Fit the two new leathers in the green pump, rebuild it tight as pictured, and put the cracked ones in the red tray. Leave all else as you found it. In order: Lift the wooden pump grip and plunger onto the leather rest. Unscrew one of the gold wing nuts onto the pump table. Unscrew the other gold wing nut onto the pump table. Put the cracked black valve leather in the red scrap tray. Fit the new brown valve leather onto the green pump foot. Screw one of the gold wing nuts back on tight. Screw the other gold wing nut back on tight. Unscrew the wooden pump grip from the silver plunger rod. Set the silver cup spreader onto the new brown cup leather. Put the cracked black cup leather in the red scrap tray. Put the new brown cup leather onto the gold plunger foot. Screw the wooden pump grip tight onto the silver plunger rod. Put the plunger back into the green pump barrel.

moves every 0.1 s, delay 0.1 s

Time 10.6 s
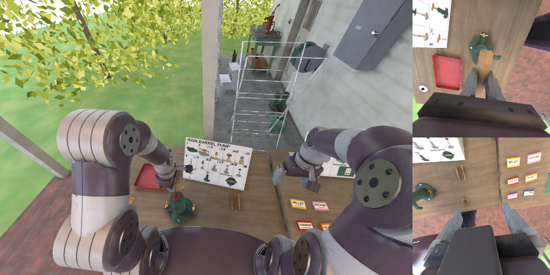C546 R578629318500600499600500492094e555534265 L462658327500600500493500400022e459542293

L500452499
L500452500
Re500501500 L503454501e498487474
L520468503
L538484505
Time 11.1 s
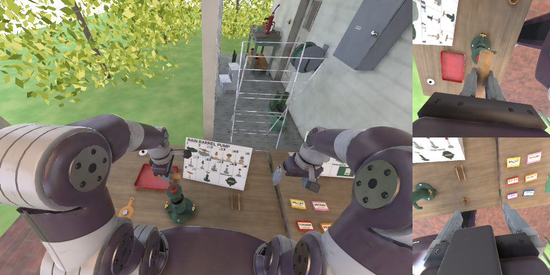C546 R578629318500600499600500492094e555535265 L463635328499600499493499400022e458535275

L549498506
L552505507501501498500
L552511507500506498500
L551513507500514498500
L550514506500524499500
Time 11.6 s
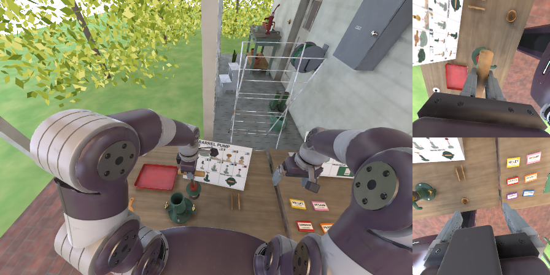C546 R578629318500600499600500492094e554535265 L487638332499600499487499401022e464536282

L550515506501531499500
L550516505501535499500
L549517505500536499500
L549518506500536499500
L548519506501536498500
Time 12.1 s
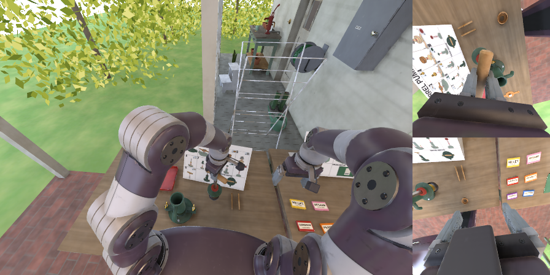C546 R578630318500600499600500492094e554535265 L513648335498600499435498424022e480543294

L548520506501537498500
L547521505501537499500
L545524505501536499500
L542526505501535499500
L532528504500530499500
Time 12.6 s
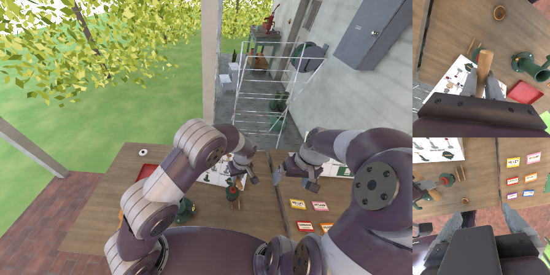C546 R578630318500600499600500492094e554535265 L537662339499600500402499480022e497557302

L521527502500523499500
L510519501501513499500
L503509500501505499500
L500503499
L499500499
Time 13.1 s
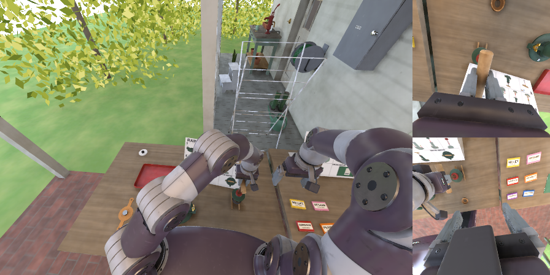C546 R578630318500600499600500492094e554535265 L545674340500600500400500508022e506568306

L499498500
hold
L499497499
hold
hold
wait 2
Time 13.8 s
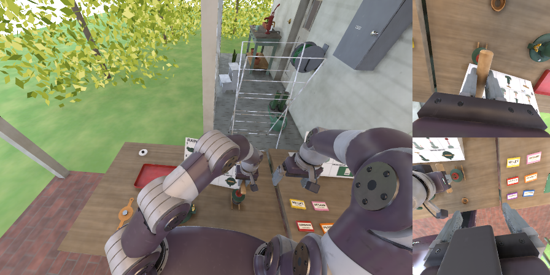C546 R578630318500600499600500492094e554535265 L545675340500600500400500508022e507569307

hold
L498496499
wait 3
L499502501
L499508503
L499513502
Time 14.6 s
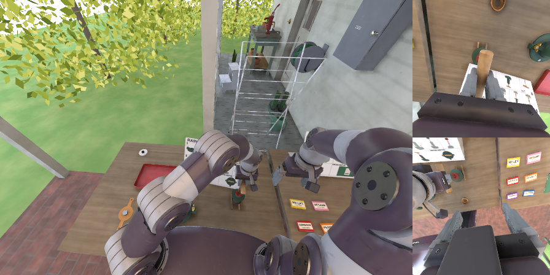C546 R578630318500600499600500492094e554535265 L545675341500600500400500508022e507570307

L499512500
L499507499
hold
hold
hold
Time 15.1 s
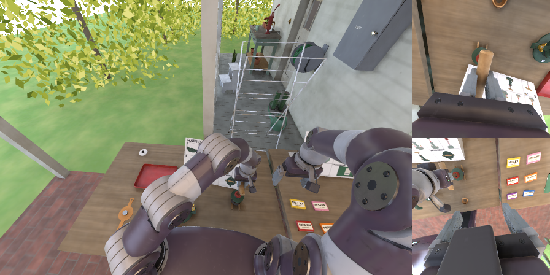C546 R578630318500600499600500492094e554535265 L545681342500600500400500508022e508574309

L498497499
L498499498500500500523
L499499498
hold
hold
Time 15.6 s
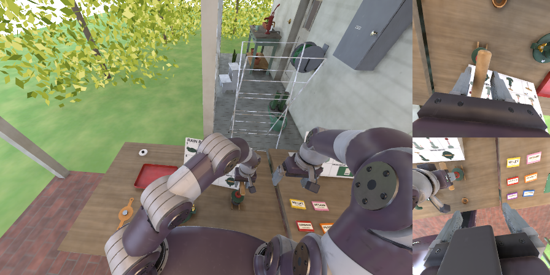C546 R578630318500600499600500492094e554535265 L545681341500600500400500508045e508574309

L499497499
L499483499
R496501499500500500460 L495467499500497499500
R485510500500499501460 L478462498500482498500
R472522501500498501470e501499511 L459467495499466498500e484480495
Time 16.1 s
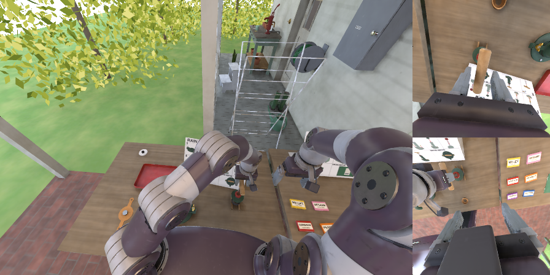C546 R578630318500600499600500492076e554535265 L544674341500600500400500506045e506569307

R458532503501497502500e500499519 L445477494498457498500
R451538504501497503500 L439486494498455497500
R448540504501497504500 L437494494498455497500
R448540503501497505500 L437498494497455498500
R448540503502497505500 L437501494496456498500
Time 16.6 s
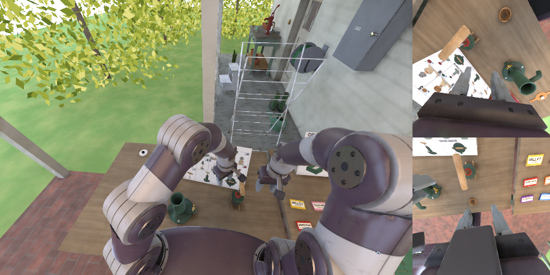C546 R558648320496600499600504496046e554537276 L519665339506600500421505439045e488554303

R448541503502497505500 L437504493496455498500
R448540503502497504500 L437507493495455499500
R448539504502497504500 L437510493495456499500
R448540504502497505500 L438513493495456499500
R449540504501496505500 L439516493494455499500
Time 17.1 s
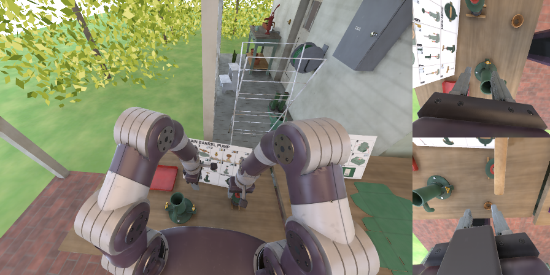C546 R531670322491600500600509502046e542548295 L487667336511599499489500401045e470549303

R449540504501496505500 L440519493494455499500
R449540504502497505500 L442524493494456499500
R450540504502497505500 L445529493493456499500
R451541504502497505500 L448534493492456499500
R452543504502497505500 L453540493492456499500
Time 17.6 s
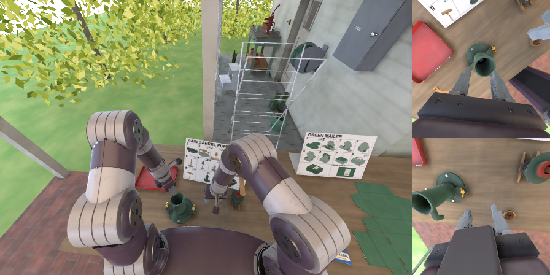C546 R506692324485599501598515508046e525570304 L457678333517599499564488424045e451556310

R455543504502497505500 L459546494491456500500
R465541503501497505500 L469552495491456500500
R477536502501498504500 L480555496491458500500
R489521500 L492550496493468500500
R497506500 L500540496496479500500
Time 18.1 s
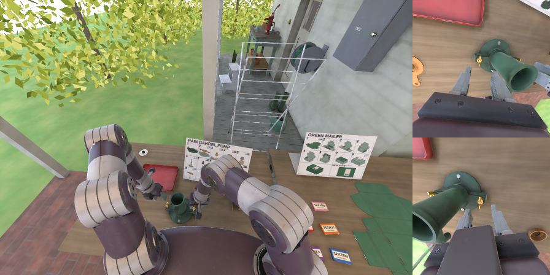C546 R486715326479598501597521513046e514593305 L439703330522598497597478494045e432578321

R500499500 L502523497499489501500
hold
hold
hold
hold
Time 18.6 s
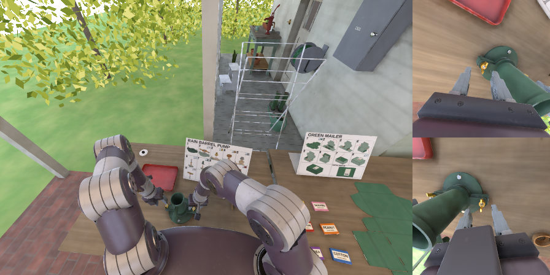C546 R485717326478597502597522513046e514596305 L438715329522597498597478514045e430589323

hold
hold
R501498499 L503500500
hold
hold
hold
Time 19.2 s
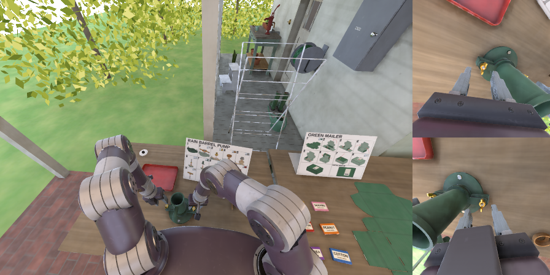C546 R485716326478597502597522513046e514595305 L439715330522597498597478513045e430589323

R500508499 L507509498
R500517500 L513519498
R499520501 L512523498
R498517501 L508521499
R497513499 L505516499
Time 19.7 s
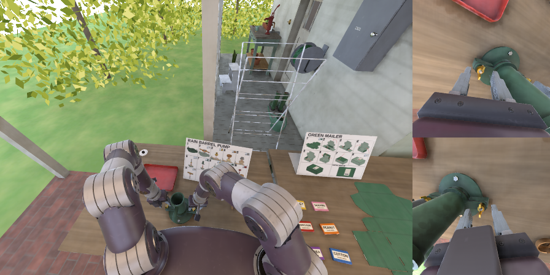C546 R484723327478598501597522513046e513601305 L443723329522597498597478513045e433596324

R498509499 L503511499
R499504499 L502505499
hold
hold
R501499500500500500460 L501499499500500500460
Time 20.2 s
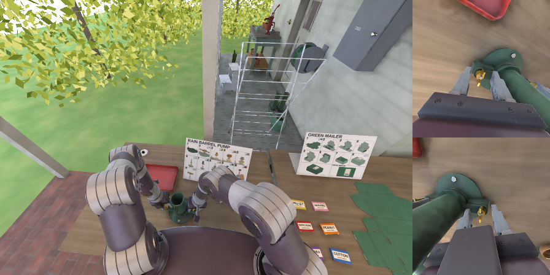C546 R483727326478597502597522513046e512606305 L444727329522597498597478514045e434601324

R501499499500500500460 L500499499500500500460
R501500499500500500472 L501499499500500500468
hold
hold
hold
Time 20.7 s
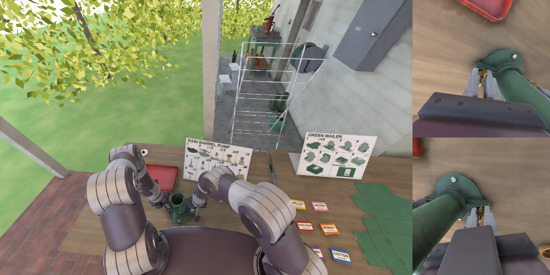C546 R484727327478598502597521513016e512605306 L443727330521598498597480514016e434601324

R500499499505480501500 L504499499496480499500
R500499499510459500500 L504499499491460499500
R500500499512450500500e506504494 L504499499489450499500e495501507
R500500499511451500500 L504499499489451499500
R501500499509459500500 L504499499492459499500
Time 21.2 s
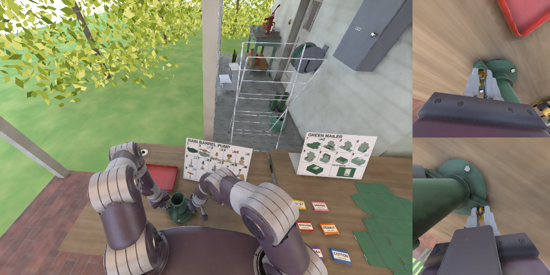C546 R484726327478598502575515564016e514606304 L443727329521598498575486564016e434601326

R501500499507470500522 L504499499494470499522
R501500499504484500500 L504499499497483498500
R500499499501494501500
R500499499 Le497500505
L500499499500500499500
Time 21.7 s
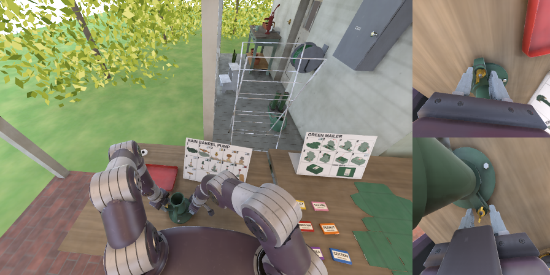C546 R483727326477597502546509588038e515607302 L444727329523597498547491588038e432601328

R501499501501500504500 L500499497500500495500
R503498503501500509500 L498498496499500492500
R512498500e521505492 L490498498499500494500e486502502
R519498498 L483498501
R521499500 L480499498
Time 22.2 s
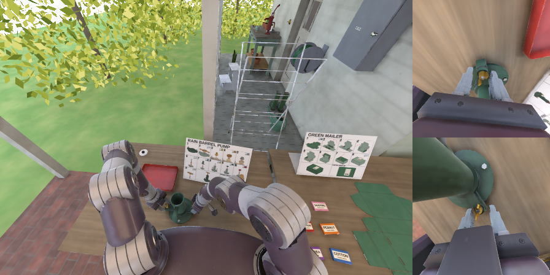C546 R486726327470595502546512588038e522610299 L441727329530595497546488588038e426602329

R518499506 L483499491
R511500512 L491499485500500500500
R503500517 L499499482
R494499517e498502508 L508500481e498501497
R486499516 L515499482
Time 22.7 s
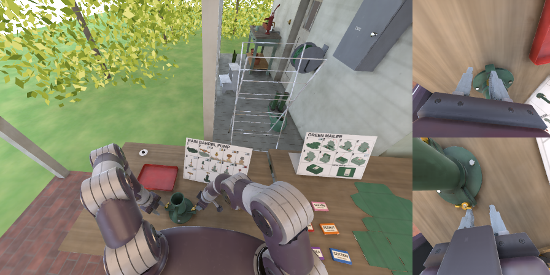C546 R492726333470595502545513588038e526610302 L436726323531595498546487588038e419602324

R480499512 L522499485
R479499506 L524500491
R481498497 L522499499
R484498491 L518499506
R490498486 L511499513
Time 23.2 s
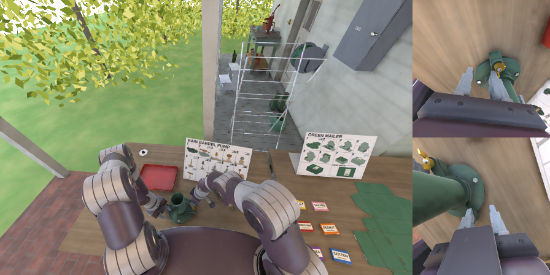C546 R482726336470595502546512588038e520612305 L445726320530595497546488588038e426602324

R498499482 L503499516
R508500481500500501500 L494499517
R515500482 L487499516
R521501486 L481499513
R523500492 L478499506
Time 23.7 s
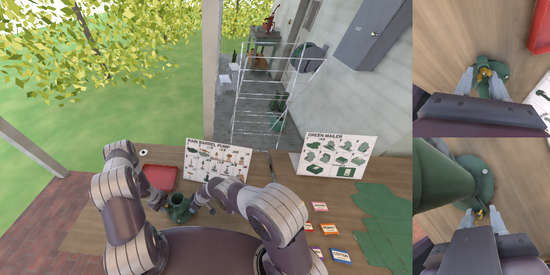C546 R484726328469595502546512588038e521611299 L443726328531595497546488588038e427602329

R521499500 L480499498
R518500506 L483499492
R510500513 L491499486
R503499517 L498499482
R494499518 L508499480
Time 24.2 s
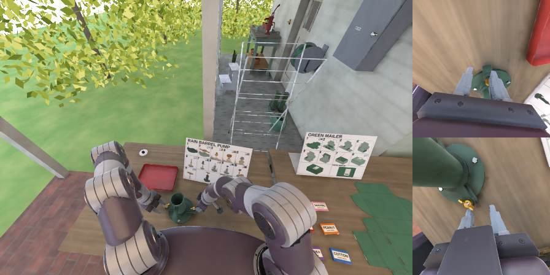C546 R492726331469595502545513588038e527611299 L435726325531595498546487588038e418602327

R487499516 L516500480
R481499511 L522500485
R479498506 L523499492
R480499498 L522499500
R484499491 L519499506
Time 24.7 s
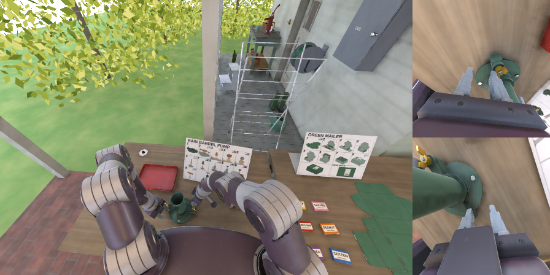C546 R483726337470595502545513588038e522612304 L444726319531595497546488588038e424602324

R491499485 L511499512
R498499482 L503499516
R508499481 L494499517
R515500482 L487499516
R521500486 L481499513
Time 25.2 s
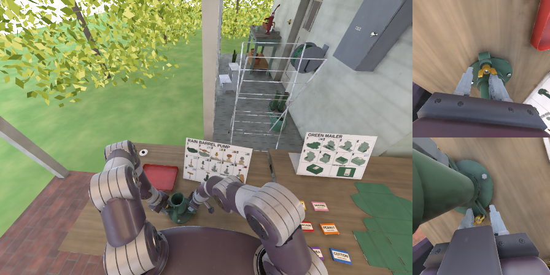C546 R482726329469595503546512588038e520611300 L445726326531595497546488588038e428602329

R523500492 L478499506
R521500500 L480499498
R518500506 L483499492
R511499513 L491500486
R503499517 L499500481
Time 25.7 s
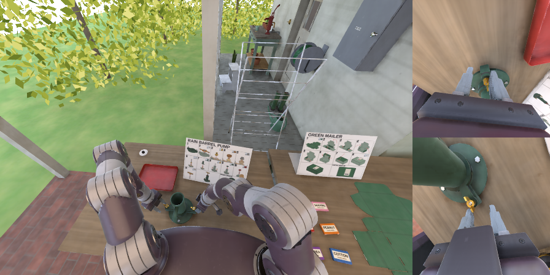C546 R492726329469595502545513588038e527611298 L435726327531595497546487588038e419602328

R494499518 L508499480
R487499516 L516499480
R481499511 L522499485
R479498506 L523499492
R480499498 L522499500
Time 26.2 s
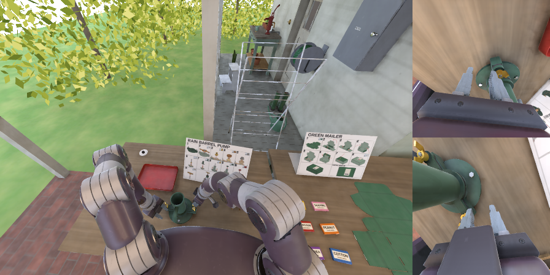C546 R486726337469595502545513588038e523612304 L441726319531595497546488588038e421602324

R484499492 L518499507
R491499485 L511499512
R499499482 L503499516
R508499481 L494499517
R514500481500500499500 L488499516501500501500
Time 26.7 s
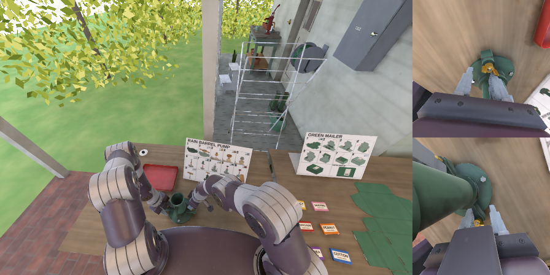C546 R480726331469595503546512588038e519612301 L447726325531595497546488588038e429602328

R511500486499500495500 L491498512501500505500
R503498492499500492462 L498498507501500508462
R500498496499500494500 L501498503501500507500
R501499498500500497500
hold
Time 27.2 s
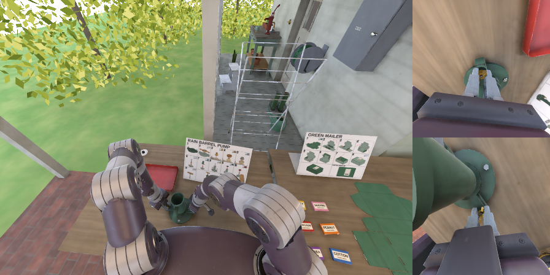C546 R484726327477597502547509588015e517608301 L444726329523597498547491588015e431600329

R501499498500497500500 L501499501500497500500
R501499498503485500500 L501499501497484500500
R501499499506474499500 L501498501494472500500
R501497499505479499500 L501496500496478500500
R501495499 L501494500499490500500
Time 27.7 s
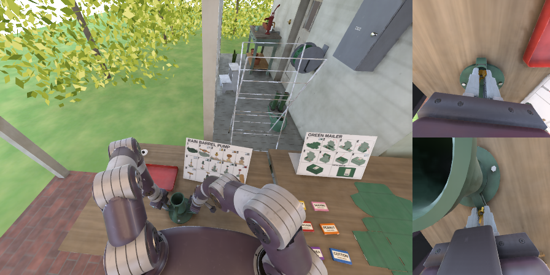C546 R484726327478597502524504597015e517608300 L444726329523597497523497597015e431600331

hold
hold
R501499499
hold
R501497499 L501498499
R501491499 L501491499
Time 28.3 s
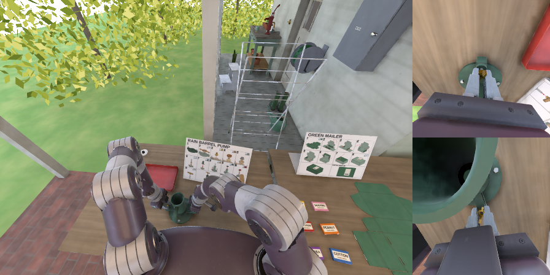C546 R484725327478597502522503598015e517607299 L444725329523597498519497598015e431599330

R504485499500499500500 L498485498
R517491497501496500500 L484489490499497500500
R531503496501493500500e519500499 L470501481498494500500
R535521495502491500500 L465520479498492501500
R530532497502491500500 L470534482498493501500
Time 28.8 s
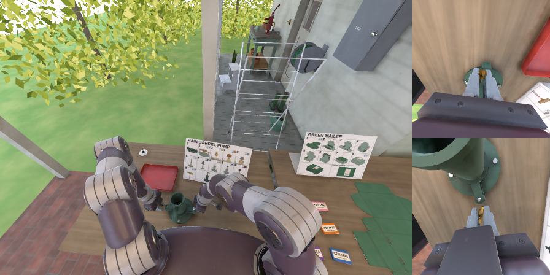C546 R492723326477597502515502599015e522604298 L435722325523597498513498599015e424595327

R519532498e504523510 L483533489499495501500
R508524499501498500500 L493525496
R503515499 L499515500
R501509498 L501509499
R501505498 L501504499
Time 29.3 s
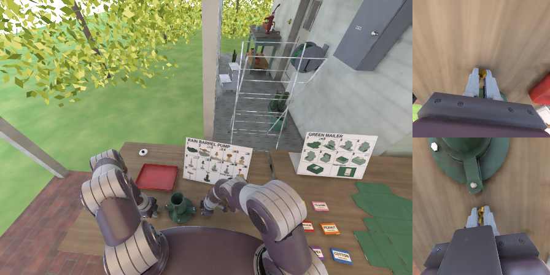C546 R498735325477597501508501600015e525614301 L429735321523597498508500600015e415609323

L501501499500500500500
hold
hold
R500499499500500500519 L500499499500500500519
hold
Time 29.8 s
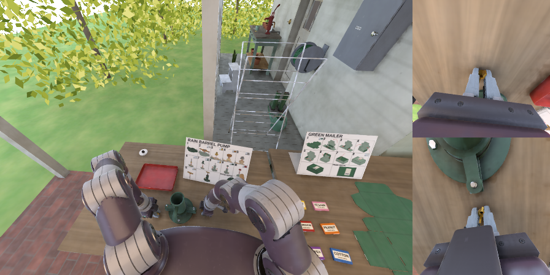C546 R498736325477597501508500600015e525616301 L429736321523597498508500600015e415610324

R501499499 L501499499
hold
R501497500 L501497499
R501485499 L501484499
R499470499500500499540 L501473499501503500521
